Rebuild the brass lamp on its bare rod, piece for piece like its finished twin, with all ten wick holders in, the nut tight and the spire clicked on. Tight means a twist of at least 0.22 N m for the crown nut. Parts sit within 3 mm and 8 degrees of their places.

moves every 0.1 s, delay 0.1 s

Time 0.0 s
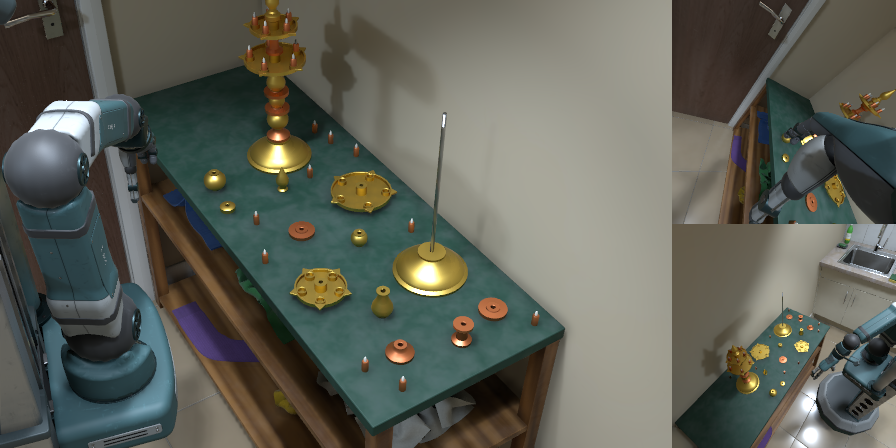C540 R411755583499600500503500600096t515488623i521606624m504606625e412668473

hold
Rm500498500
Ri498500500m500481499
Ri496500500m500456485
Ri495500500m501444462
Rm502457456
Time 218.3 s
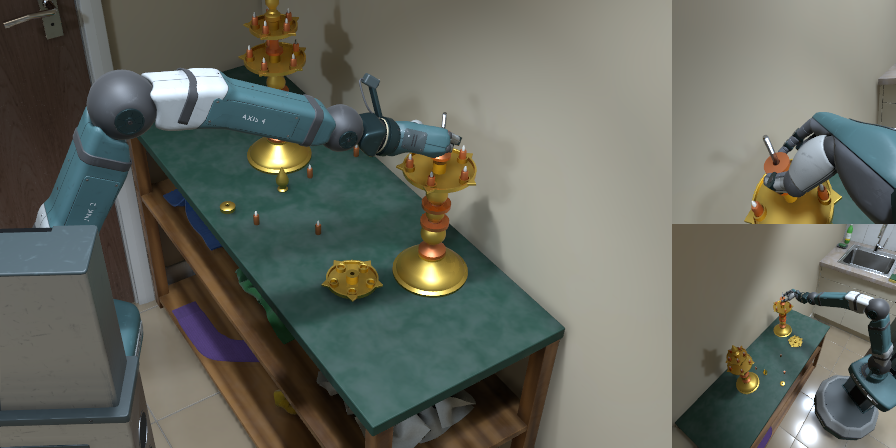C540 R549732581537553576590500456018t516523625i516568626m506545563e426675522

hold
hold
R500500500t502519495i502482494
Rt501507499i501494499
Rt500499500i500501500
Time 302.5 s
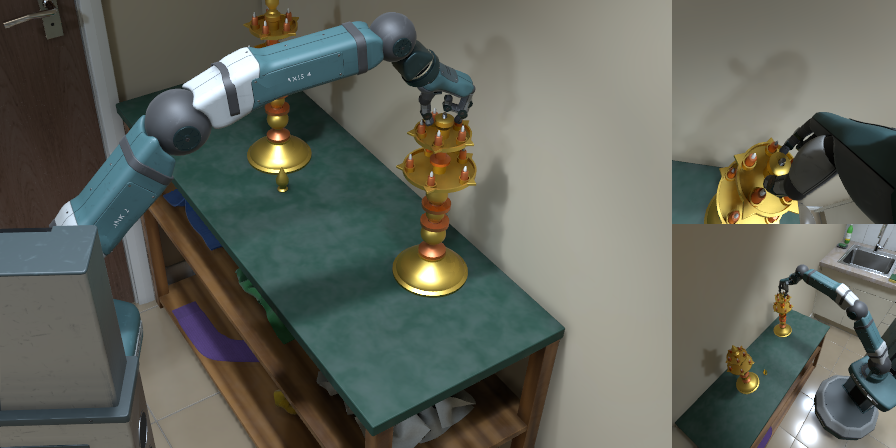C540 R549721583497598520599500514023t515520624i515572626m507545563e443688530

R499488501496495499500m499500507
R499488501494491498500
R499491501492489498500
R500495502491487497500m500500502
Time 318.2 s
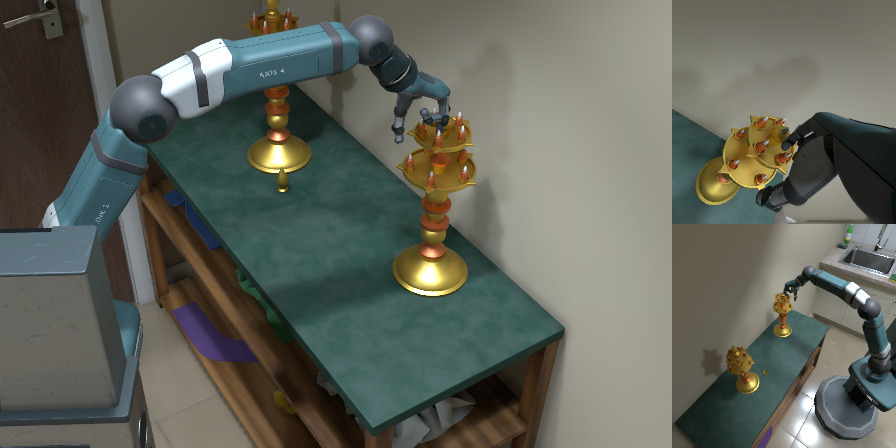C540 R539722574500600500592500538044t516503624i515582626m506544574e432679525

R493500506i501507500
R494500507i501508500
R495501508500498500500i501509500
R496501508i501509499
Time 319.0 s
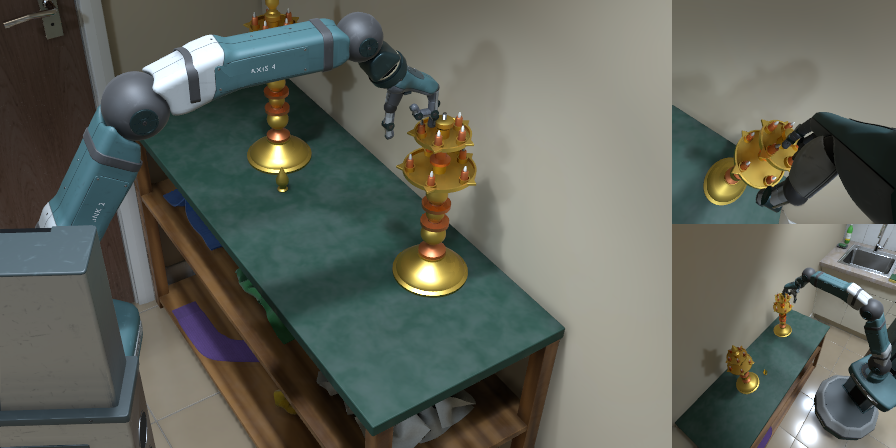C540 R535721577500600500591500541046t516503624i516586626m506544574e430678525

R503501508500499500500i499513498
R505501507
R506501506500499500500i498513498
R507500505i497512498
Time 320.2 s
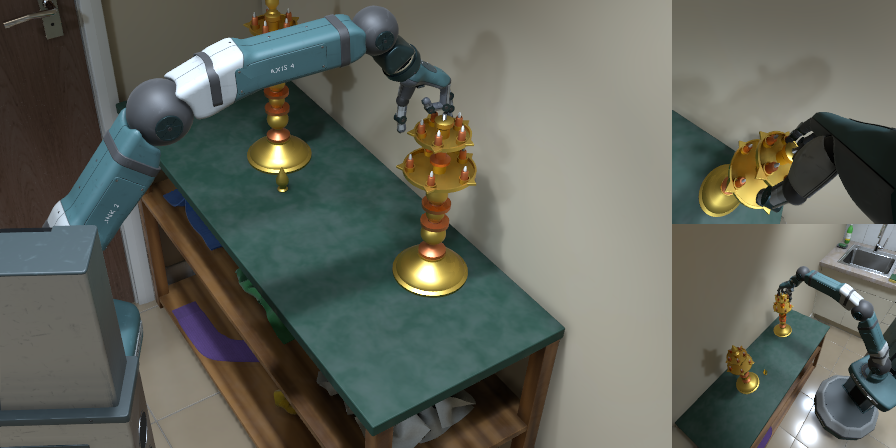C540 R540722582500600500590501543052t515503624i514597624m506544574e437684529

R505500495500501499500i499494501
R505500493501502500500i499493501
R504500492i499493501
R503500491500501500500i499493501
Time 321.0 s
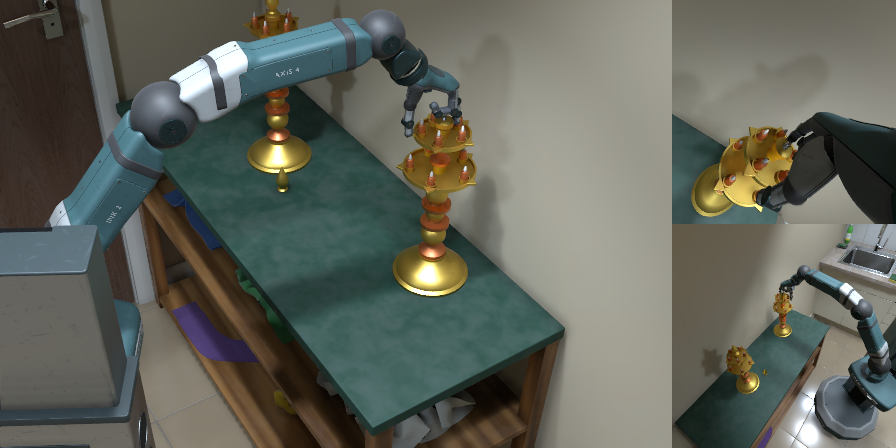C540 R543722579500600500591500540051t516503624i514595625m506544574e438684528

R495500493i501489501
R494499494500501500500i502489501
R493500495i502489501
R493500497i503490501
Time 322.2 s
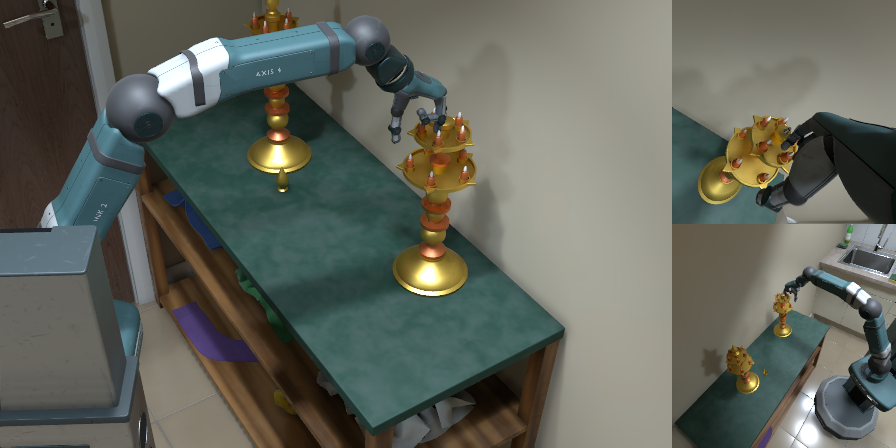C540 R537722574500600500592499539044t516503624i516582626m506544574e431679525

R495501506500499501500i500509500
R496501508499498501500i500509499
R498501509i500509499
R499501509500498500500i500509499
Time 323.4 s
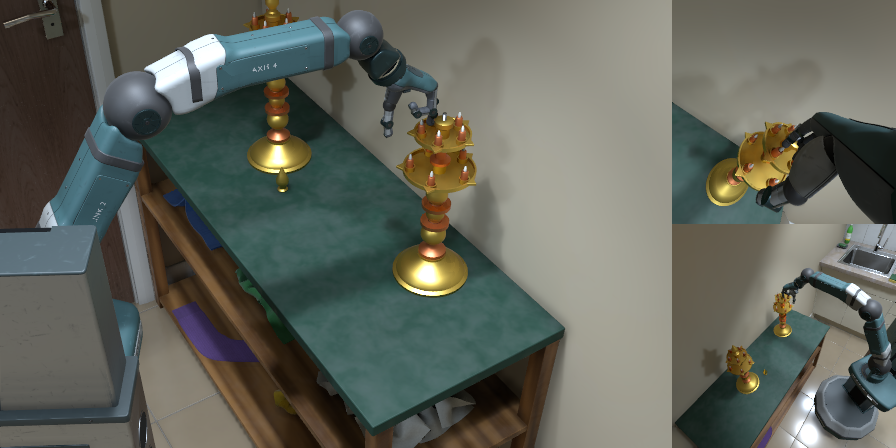C540 R534722579500600500591500542047t516503624i516587626m506544574e430678526

R505500505
R506500506500499500500i498515497
R507500505i497514497
R508500502
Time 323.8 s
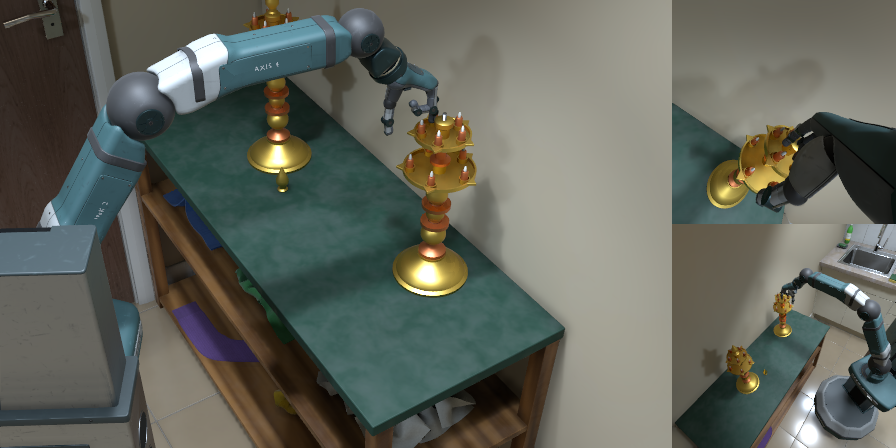C540 R535722581499600500590501543050t516503624i517593626m506544574e431679527

R507500501i497505498
R507500501i497501499
R507500501i498498500
R508500500i498496500
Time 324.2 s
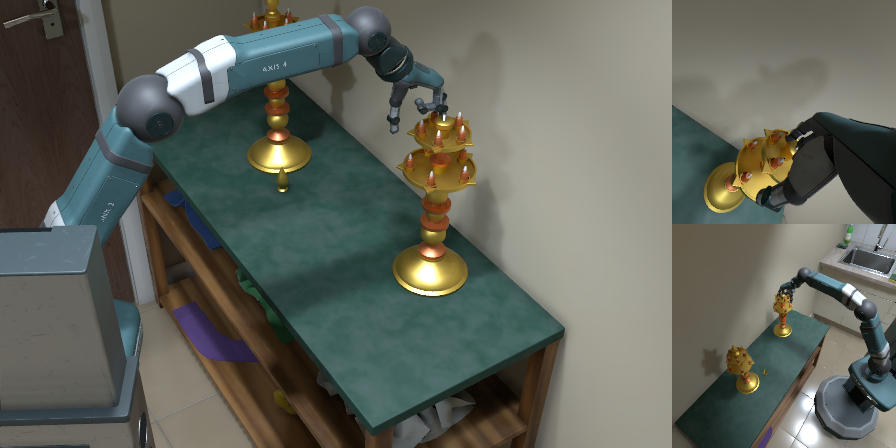C540 R537722582499600500590501544053t515503624i515600624m506544574e434681528

R508500498i499494501
R507500497500501500500i500493501
R506500497i500493501
R506500496501501500500i500493501
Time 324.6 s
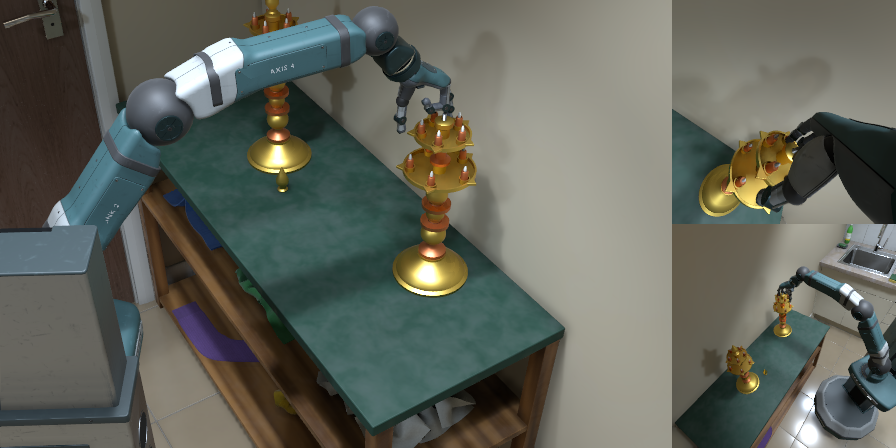C540 R540722582500600499590501543052t515503624i514597624m506544574e437684529

R505500495501502500500i499493501
R504500493i499493501
R504500492500501500500i499493501
R503500491500501500500i499492501
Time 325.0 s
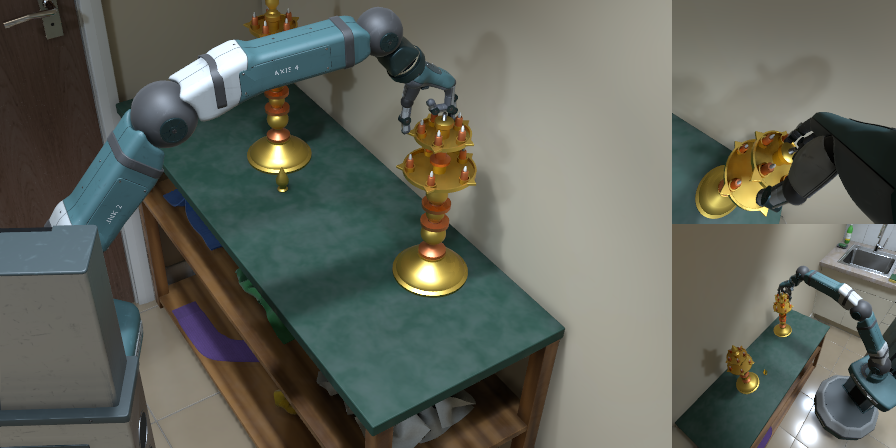C540 R542722582500600500591500542050t516503624i515594625m506544574e438684529

R502500490i499491501
R500500490500502500500
R499499490i499489501
R497499491i499488501
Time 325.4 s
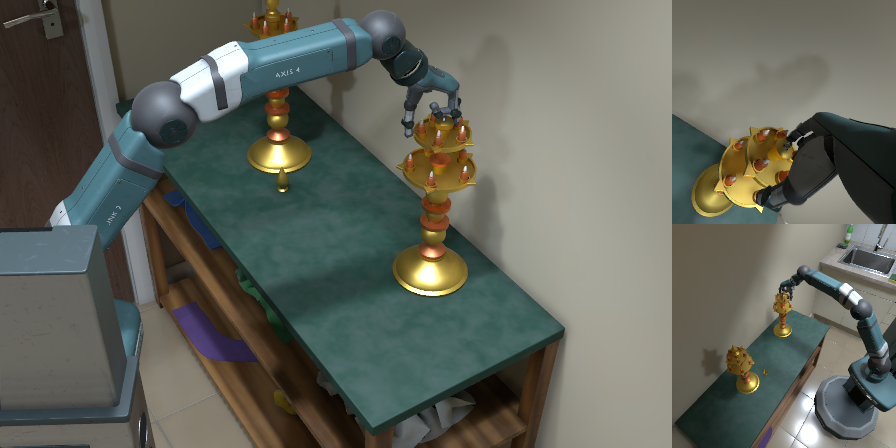C540 R543722579500600500591500540050t516503624i515594625m506544574e438684528

R495500492500501500500
R494500493i501487501
R493499494
R492499497i503489501
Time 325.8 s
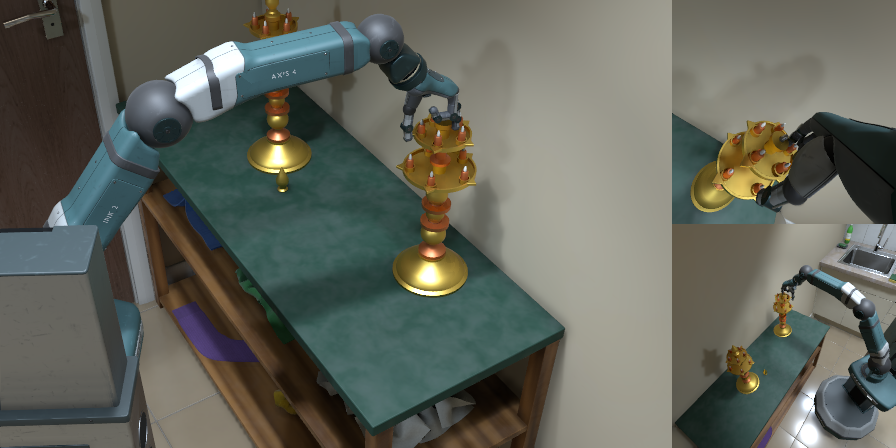C540 R543722576500600500592500539050t516503624i512593625m506544574e436682527

R492500498
R491500499i504492501
R492500500i502499500
R493500502i502502500
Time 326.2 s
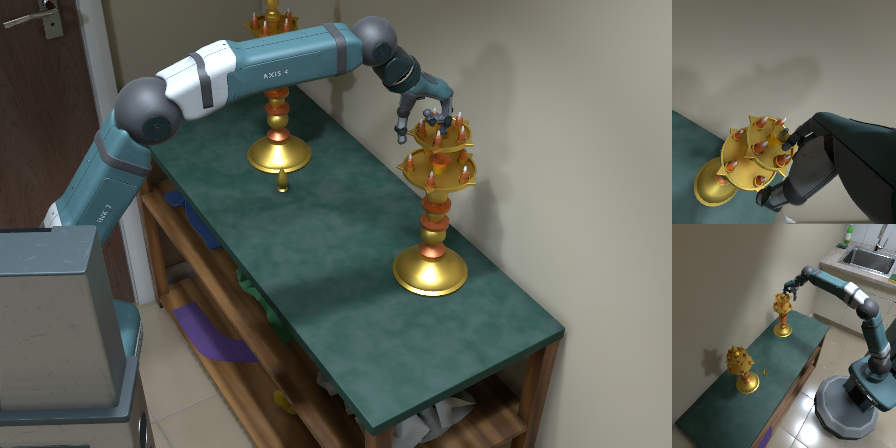C540 R540722574500600500592500539044t516503624i514582626m506544574e433680525

R493500503500499500500i501506500
R494500503i501507500
R494500504i501508499
R496500504500499500500i501508499
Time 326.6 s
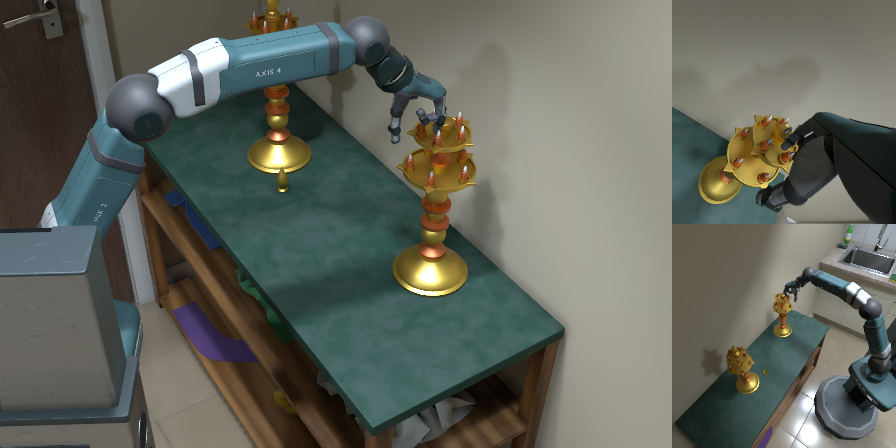C540 R537722574500600500592500539044t516503624i515582626m506544574e431679525

Ri501509499
Ri501509500
R500501504i501510499
Ri501511499
R499501505
R498501507499498500500i502512499
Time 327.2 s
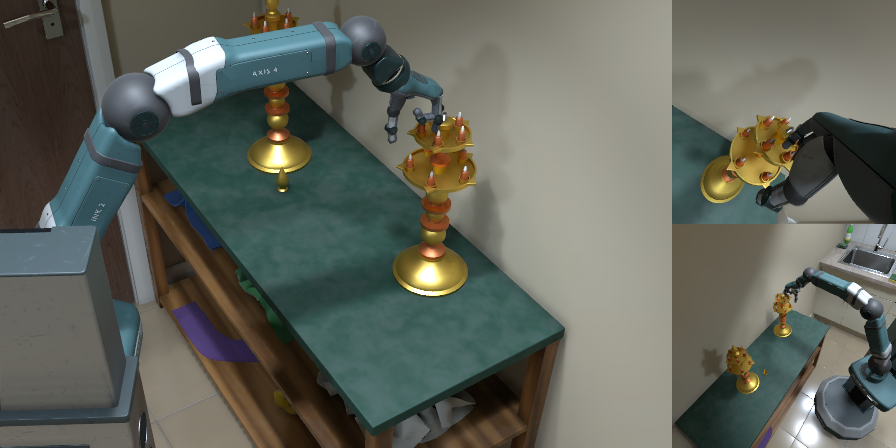C540 R536722574500600501592500539046t516503624i515586625m506544574e430678524

R497501510i502512499
R497501512500498500500i503512499
R498501513500498500500i504513499
R500501513
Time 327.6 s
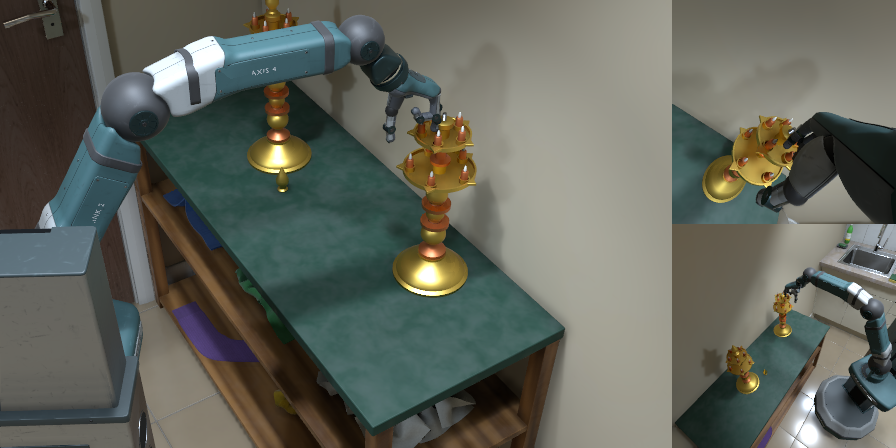C540 R535722575500600500592500540047t516503624i513587625m506544574e430678525

R501501513499498500500i504515498
R503501511500498500500i502515498
R505501509i501517497
R506501508500499500500i501516497
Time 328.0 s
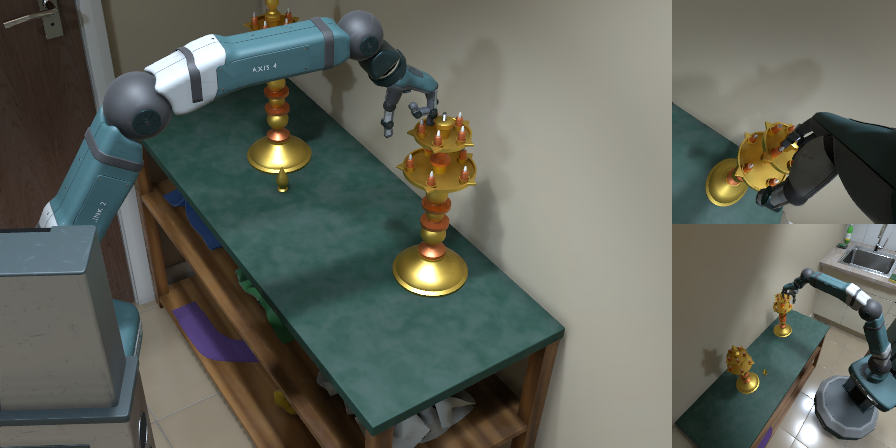C540 R534722579500600500591500542046t516503624i517586626m506544574e430679526

R507500504i498511497
R507500503i498503499
R506500503i497498500
R506500502i497492502
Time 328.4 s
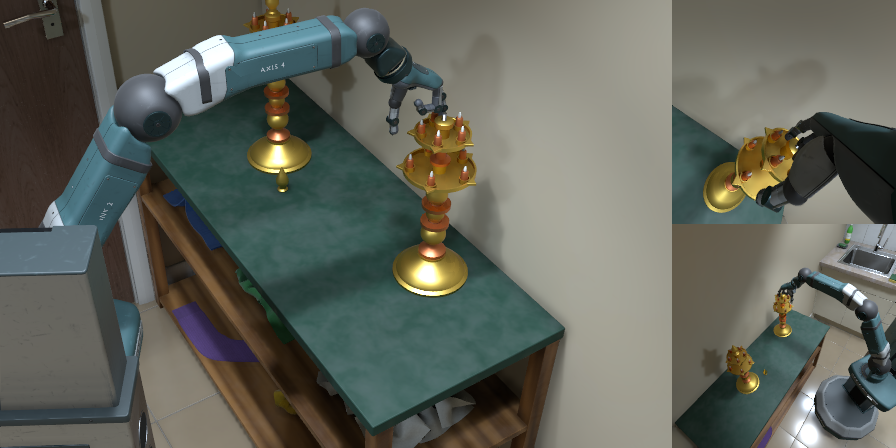C540 R537722582500600500590500543055t515503624i519603623m506544574e433681528

R506500501i498489502
R506500500i499490502
R506500499500501500500i499491501
R506500497i499492501
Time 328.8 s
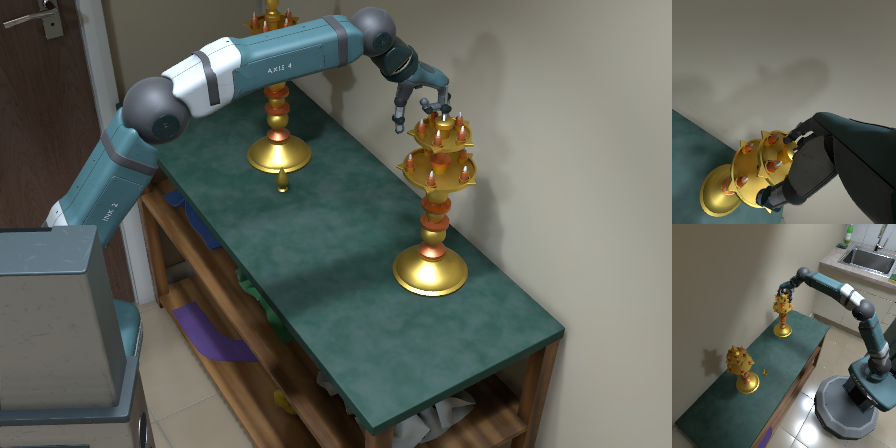C540 R540722583500600500590500543051t515503624i516595625m506544574e436683529

R506500495i498494500
R506500493500502500500i498495500
R506501491i497496500
R506501489
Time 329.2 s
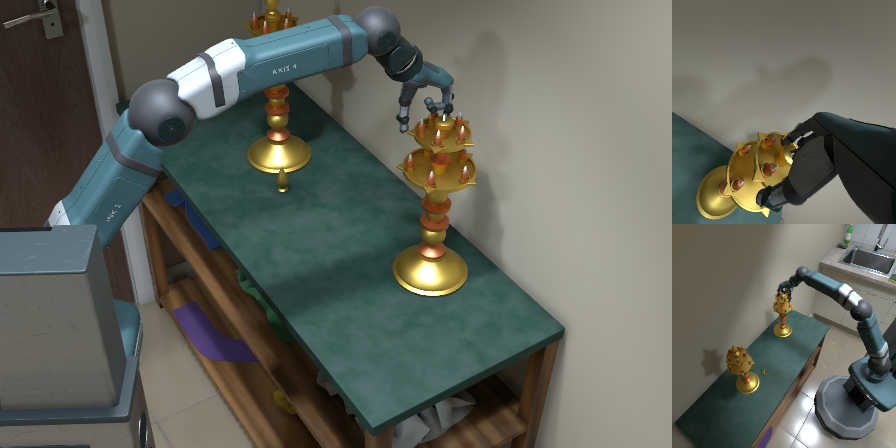C540 R541722583500600500590500543048t516503624i517589626m506544574e438684529

R505500488500502500500i496498500
R505500485
R508500486500503501500
R512500488
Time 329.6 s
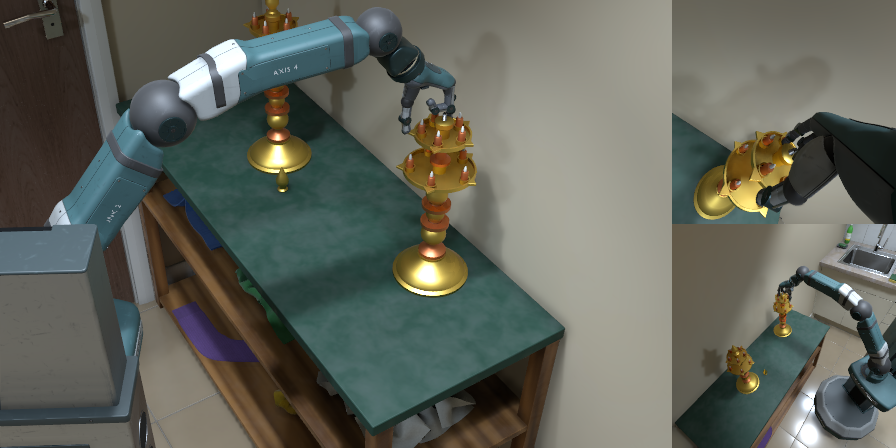C540 R542722581501600500591500542049t516503624i519591626m506544574e438684529

R510493495i495493500
R506484502
R508484508i501502500
R510489513500499500500
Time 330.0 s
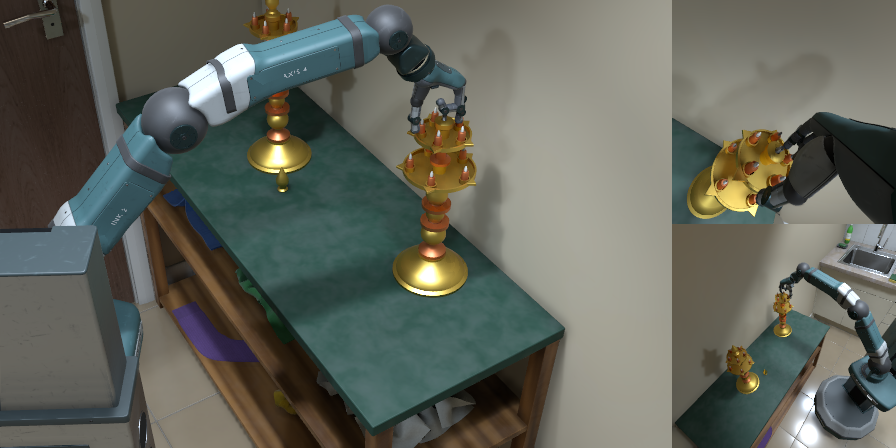C540 R546719579500600500592500540047t515503624i512587625m506544574e442688530

R507495511i503503500
hold
hold
R501500499
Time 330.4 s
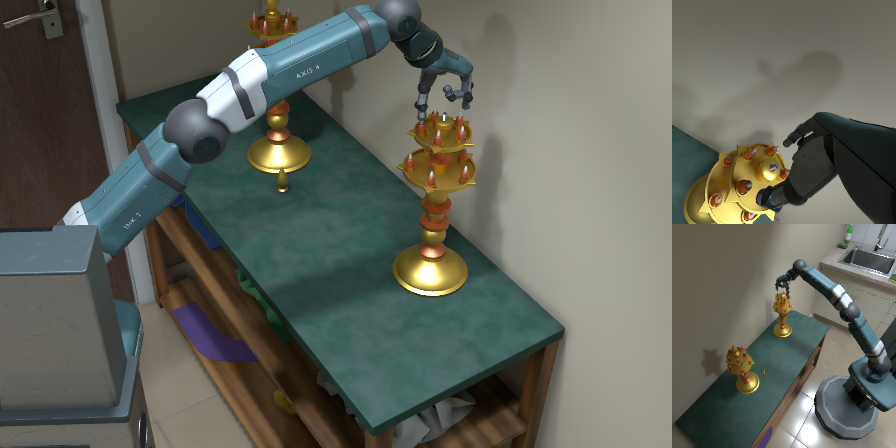C540 R549716583499600500591501541048t516503624i515590625m506544574e449695534

hold
hold
Rt500505500i500495500
Rt500512500i500488500
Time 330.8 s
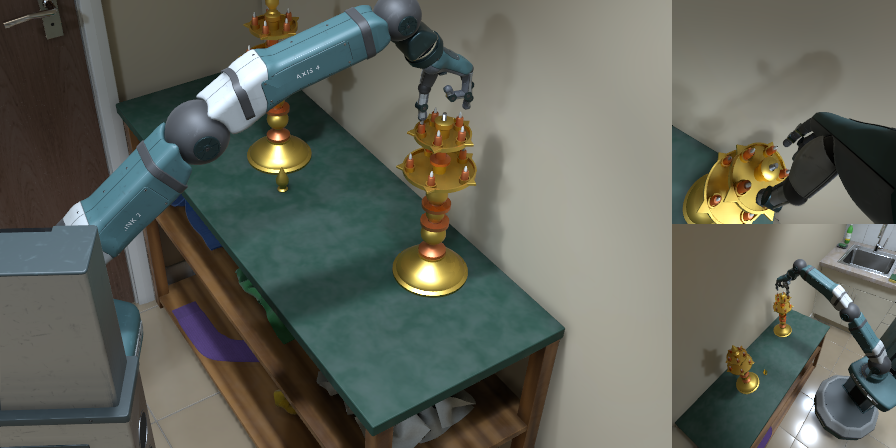C540 R549716583500600500591500541048t516503624i515590625m506544574e449695534

Rt500512500i500488500
Rt500511500i500488500
Rt500502500i500497500
Rt500514498i501486498m500500498
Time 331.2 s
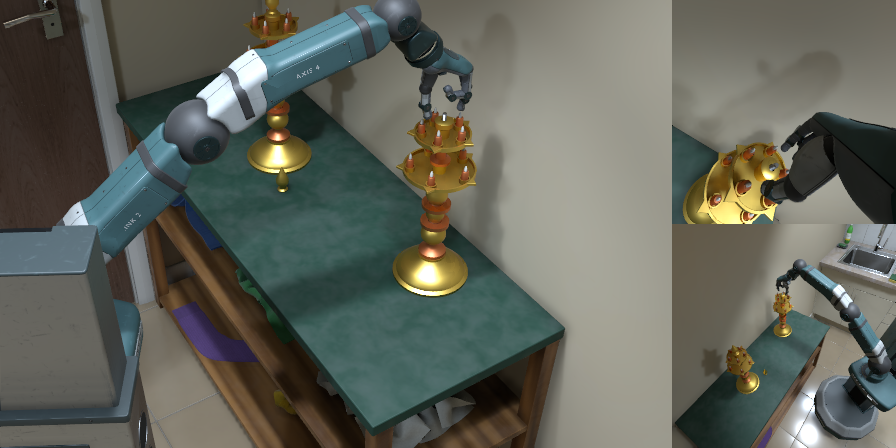C540 R549716583500600500591500541030t516515624i515578625m506544574e449695534

Rt500502500i500497500m501500500
Rt500503500m500500501
Rm500500501
hold
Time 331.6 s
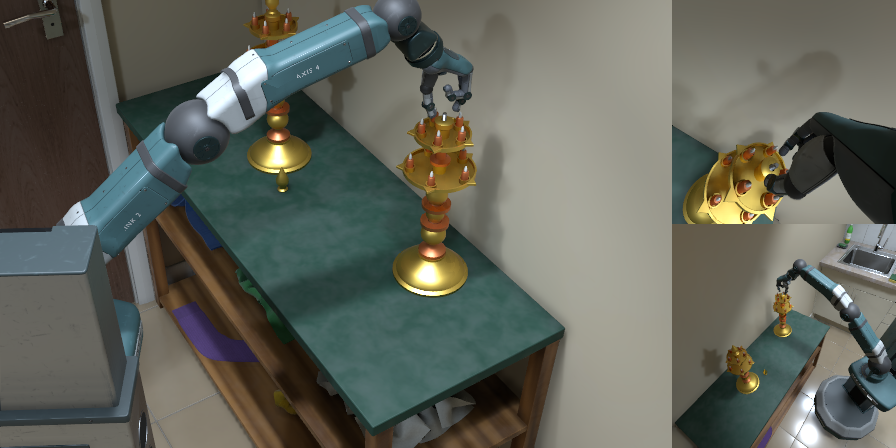C540 R549716583500600500591500541021t516521624i516571625m507544574e449695534

hold
R499505500
R499512500
R500515500
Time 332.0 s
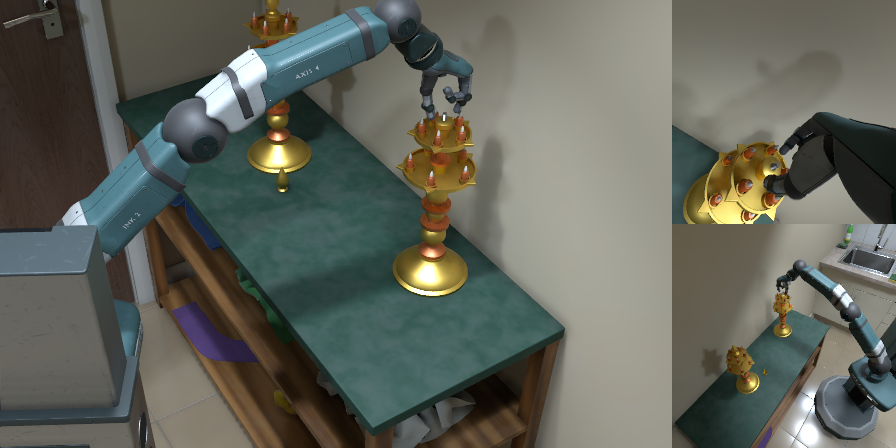C540 R549718583500600500591501541022t516521624i516573625m506544574e448695533

R500514500
R500510500
hold
hold
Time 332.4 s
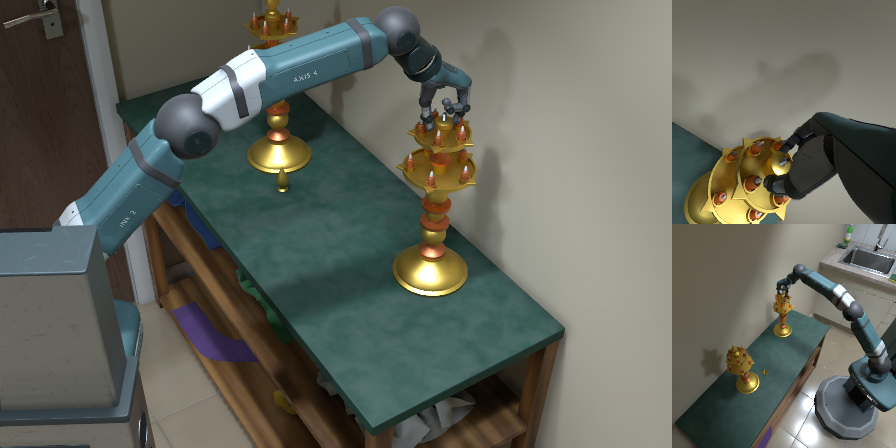C540 R549722583500600500591500541022t516521624i515573625m506544574e446692532

hold
hold
Rt500505500i500495500
hold
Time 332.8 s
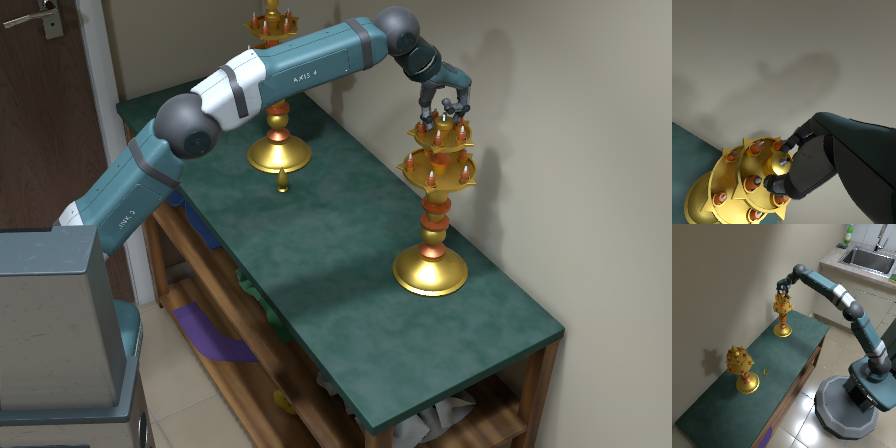C540 R549722583500600500591500541022t516521624i515572625m506544574e446692532

Ri500495500
Rt500501500i500498500
Rt500507499i501492498m500500498
Rt500513497i501486496m500500497
Rt501515496i502484495m500500497
Rt501516496i502484496m500500497
Rm500500497
Rm500500497
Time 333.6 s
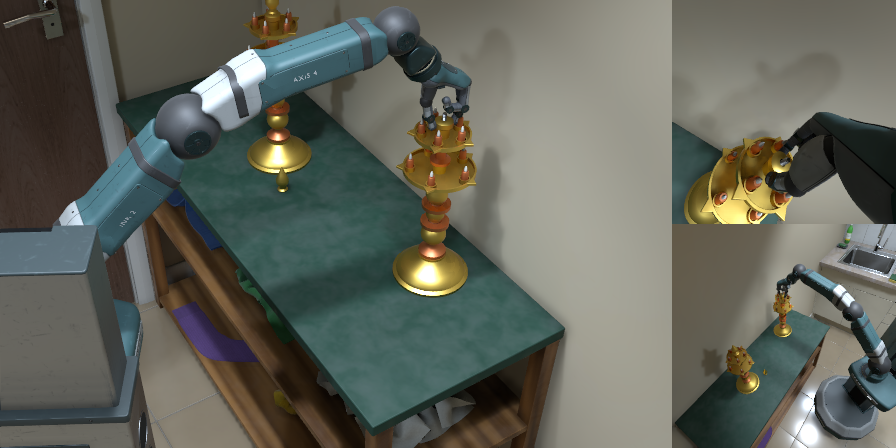C540 R549723583500600500591500541015t515525624i515568625m506544571e446692532

Rm500500497
hold
Rm500500497
hold
Rm500500497
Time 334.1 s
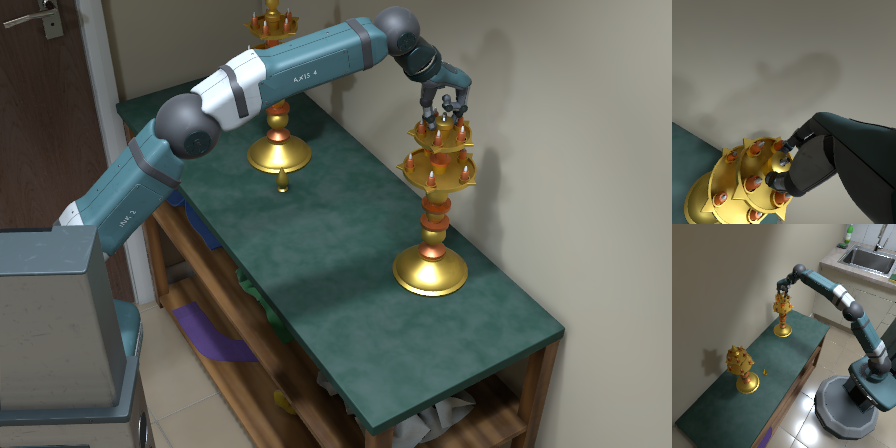C540 R549722583500600500591500541015t515525624i516568625m506544567e446692532

hold
hold
Rm500501498
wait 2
Rt501510498i501490498m500499502
Rt500497500i500503500m500499503
Rt498495500i501505500m500499504
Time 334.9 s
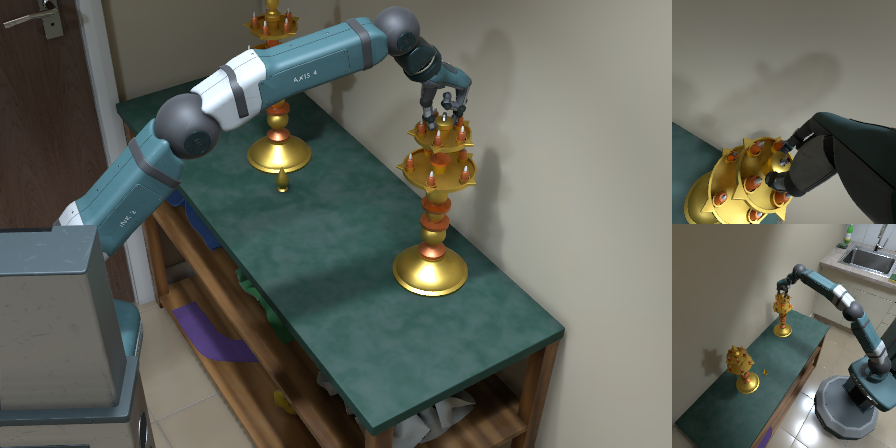C540 R549722583500600500591500541016t515525624i516568625m506545562e446692532

Rt492497500i507503500m500500503
Rt486502500i514498500m500500503
Rt483507500i517493500
Rt488509500i512491500
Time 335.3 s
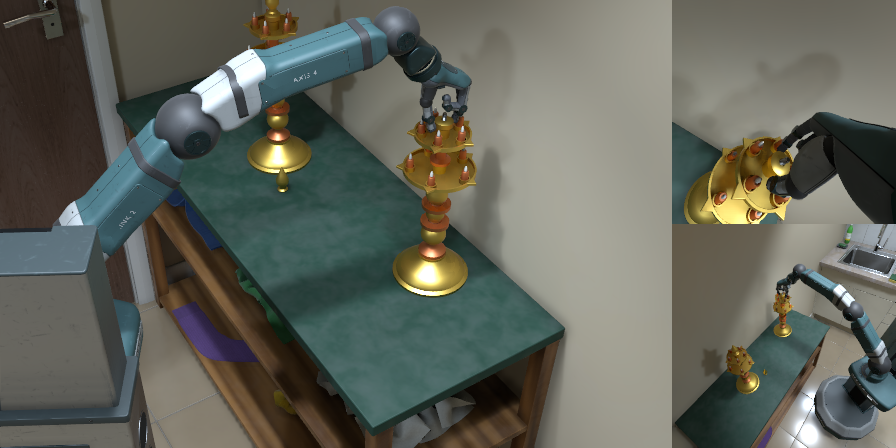C540 R549722583500600500591500541021t511522624i520572626m506544567e446692532

Rt497511500i503490499m500500501
Rt507515499i494486497m500500501
Rt512516498i490484495
Rt514511499i492488496m500500501
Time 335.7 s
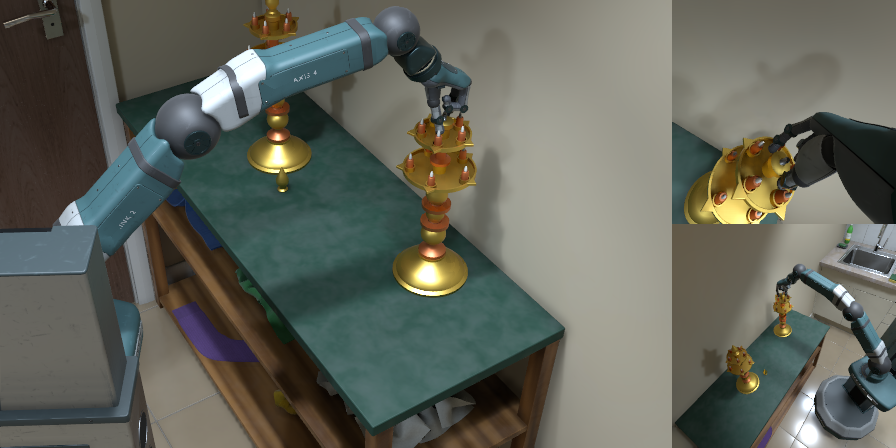C540 R549722583500600500591500541005t498532625i532560625m506544569e446692532

Rt514510499i493489496
Rt515510499i493489496m500500501
Rt516511498i493489496
Rt517511497i492489495
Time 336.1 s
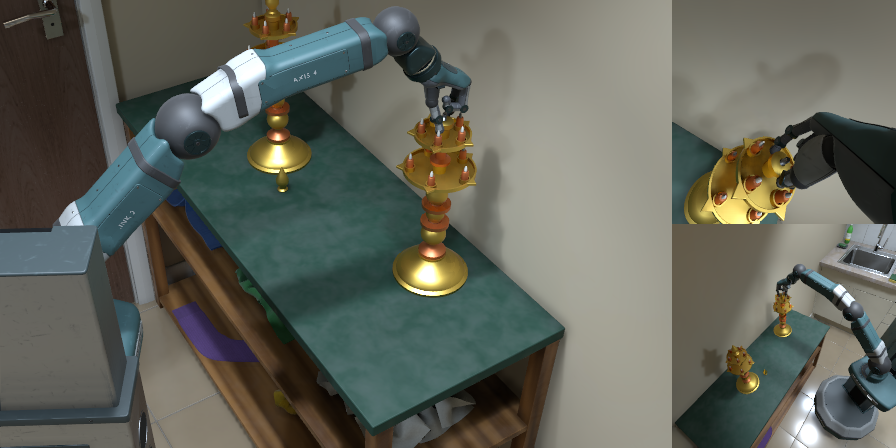C540 R549722583500600500591500541005t500532624i529560625m506544569e446692532

Ri492489495
Rt518513496i492488495
Rt518515496i494488495
hold
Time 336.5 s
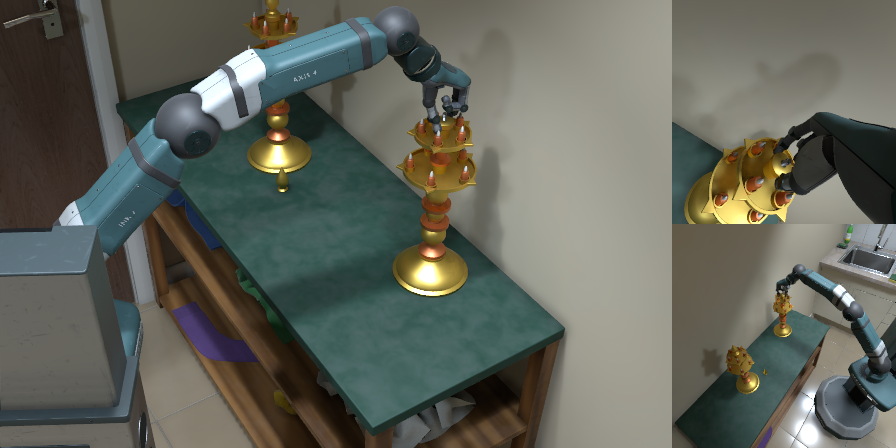C540 R549723584500600500591500542010t502528624i523564625m506544570e446692532

Rt511498501i496504500
Rt509495500i497507500
Rt508495500i498507500
Rt498497500i504503500
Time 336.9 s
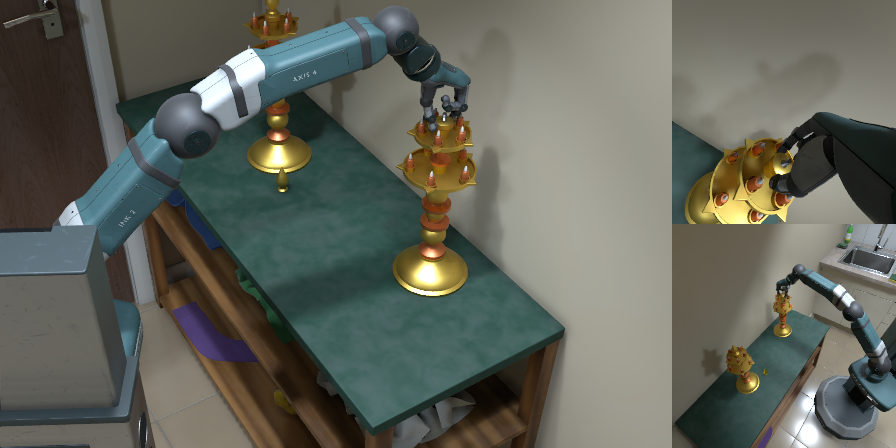C540 R549722584500600500591500542016t508525624i519567625m506544570e446692532

Rt490501500i510499500
Rt485506500i515494500
Rt486509500i513492500m500500501
Rt494510500i506491500
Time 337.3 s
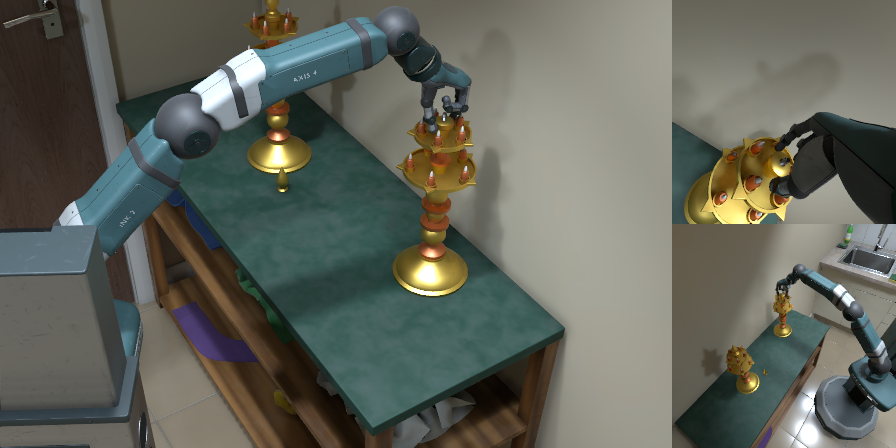C540 R549722583500600500591500541018t504523624i527570625m506544570e446692532

Rt504513500i497488498
Rt511516499i491484496
Rt515511499
hold
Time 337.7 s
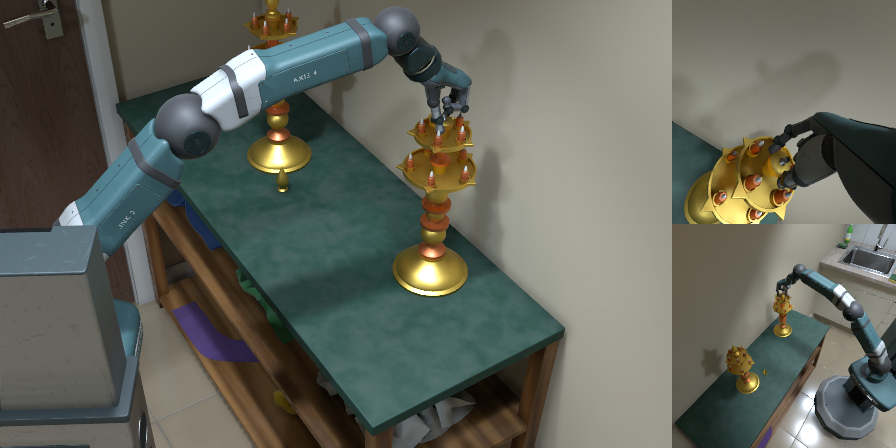C540 R549722583500600500591500541005t499532625i532560625m506544571e446692532

Rt514510499i493489496
hold
Rt513512498i493489495
R501500499i493489495
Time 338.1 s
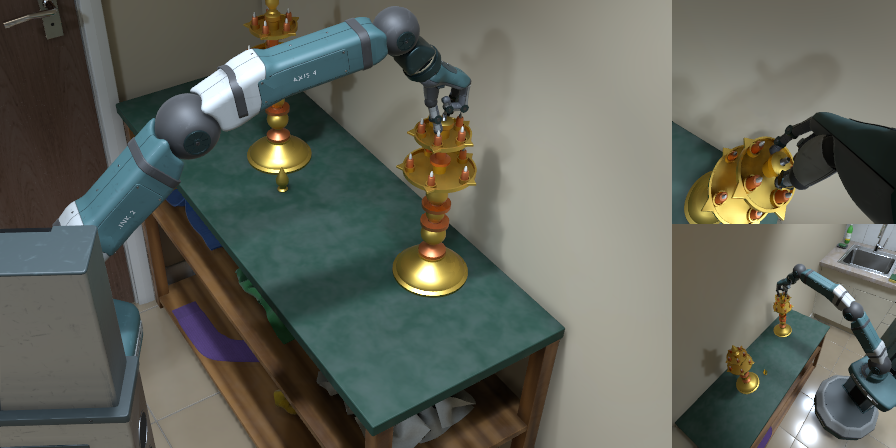C540 R549722583500600500591500541007t502530625i530560625m506544571e446692532

Rt514513497i493489495
hold
Rt514514497i494489496
Rt503499500i498504501
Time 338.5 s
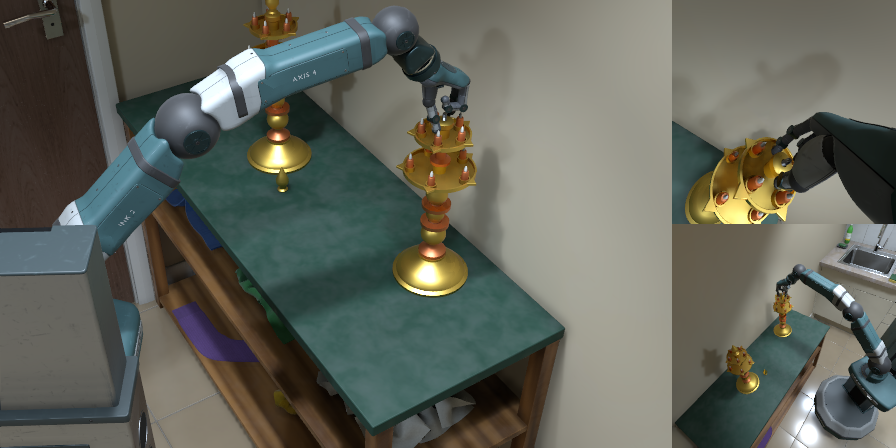C540 R548723583500600500591501542008t503529624i527561625m506544571e446692532

Rt502497500i500506501
Rt501496500i502508500
Rt499498500i502504500
Rt496500500i505501500
